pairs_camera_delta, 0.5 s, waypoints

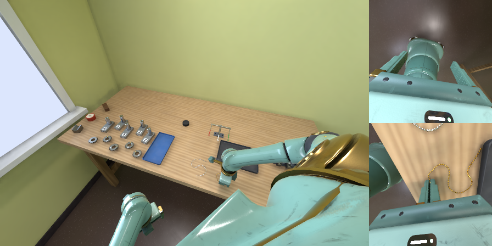R 198 304 735, 0 73 68, 38 -63 68, 3. L -145 412 571, 0 73 68, 81 -40 43, 110. Head -36 43. Camera 736, 0 -73 -68

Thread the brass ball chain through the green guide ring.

R: position x=+2 y=-61 z=-24 rotation rx=-0.1 ry=+2.8 rz=+2.3 grip=+3
